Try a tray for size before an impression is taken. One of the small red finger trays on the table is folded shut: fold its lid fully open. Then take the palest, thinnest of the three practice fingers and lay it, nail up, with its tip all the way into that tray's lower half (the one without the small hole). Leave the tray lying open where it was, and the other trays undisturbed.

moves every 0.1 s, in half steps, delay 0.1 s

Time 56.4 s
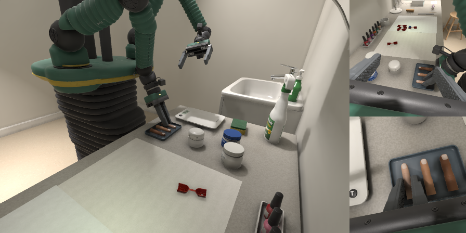C524 R498589427542587473446500416016e469470396 L522526446473548417414526543110e489434508

R496442466500496500500
R496444439500494500500
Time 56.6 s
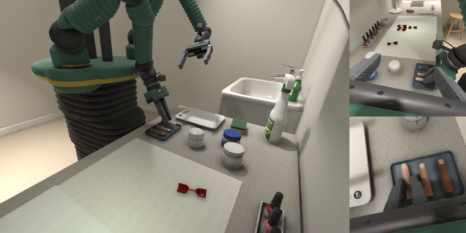C524 R498583424542587473447500415016e464463393 L522526446473548417414526543110e489434508

R495458416500492500500
R496476402499490499500
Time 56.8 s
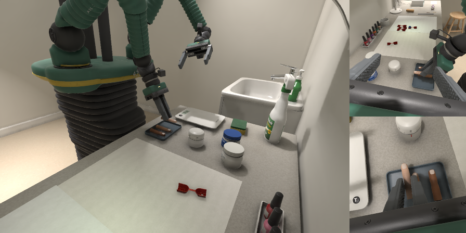C524 R497579415543587475449500414016e456456388 L522526446473548417414526543110e489434508

R495488395499488499500
R495492395499488499500
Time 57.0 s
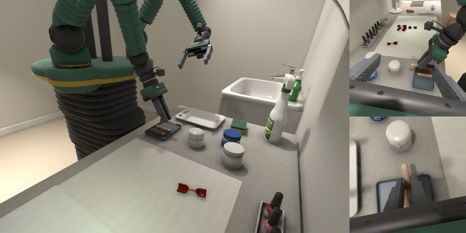C524 R497577404545586476453500412016e448453382 L522526446473548417414526543110e489434508

R493494396499490499500
R493496396500492497500
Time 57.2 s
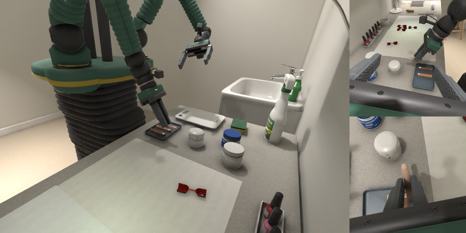C524 R497577393546586478457500410016e440451378 L522526446473548417414526543110e489434508

R493498396500490497500
R495500395499490499500
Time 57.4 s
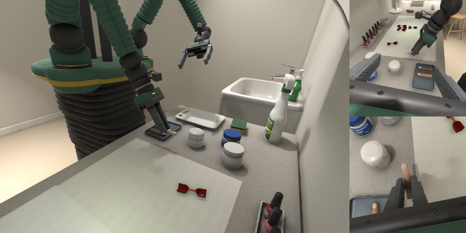C524 R496577382547586480460500408016e433450373 L522526446473548417414526543110e489434508

R495504395499490499500
R496506396499490499500
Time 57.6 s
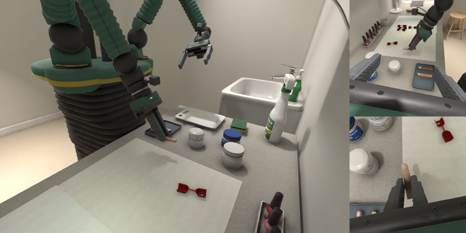C524 R496578371548586481464500407016e428451370 L522526446473548417414526543110e489434508

R496508396499490499500
R499512399499490499500
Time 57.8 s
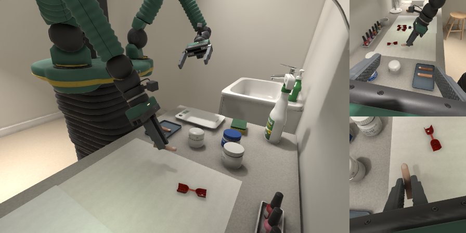C524 R495579359549585483467500405016e423453366 L522526446473548417414526543110e489434508

R503522407499490499500
R508528418499492499500
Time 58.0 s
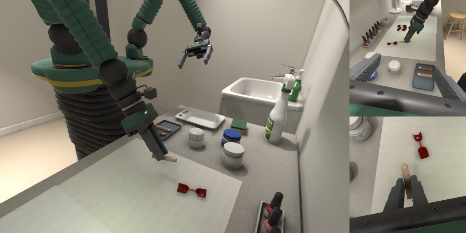C524 R496582349550585485471500404016e421457363 L522526446473548417414526543110e489434508

R509526438499494499500
R508522458500496500500
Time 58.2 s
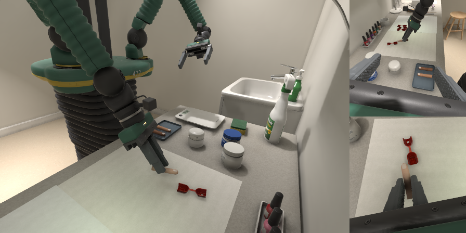C524 R497585342551585486474500403016e420461359 L522526445473548417414526543110e489434508

R505510479
hold
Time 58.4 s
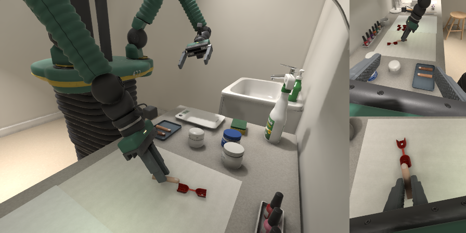C524 R497587338550585487475500403016e421463358 L522526445473548417414526543110e489434508

R500496503499500499500
hold
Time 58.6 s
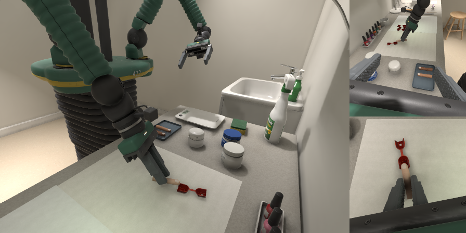C524 R498587339551585487475500403016e421463358 L522526445473548417414526543110e489434508

hold
hold
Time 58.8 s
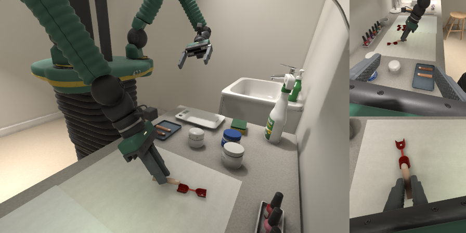C524 R498587339551585486475500403016e420464358 L522526445473548417414526543110e489434508

hold
R498496504
hold
R500496503
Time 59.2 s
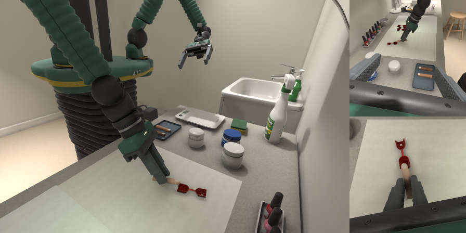C524 R498587339551585486475500403016e420463358 L522526445473548417414526543110e489434508

hold
hold
hold
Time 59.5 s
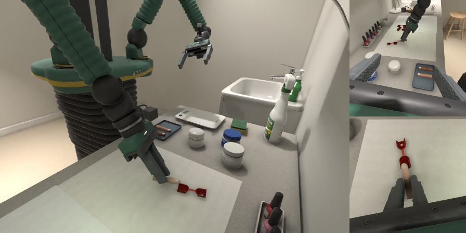C524 R498587339551585486475500403016e421463358 L522526445473548417414526543110e489434508

R504506499500502500500
R510516496500504500500
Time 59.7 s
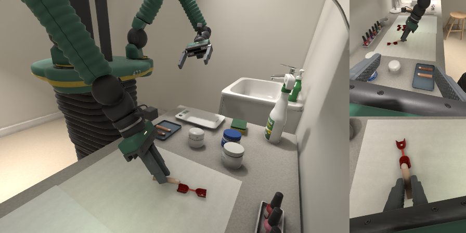C524 R498588339551585486474500403016e421464358 L522526445473548417414526543110e489434508

R513516496
R511510498
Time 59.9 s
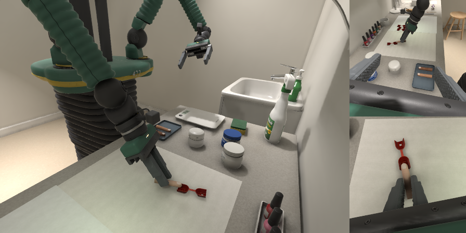C524 R500590338551585486473500404016e423466357 L522526445473548417414526543110e489434508

R508506500
R506502500
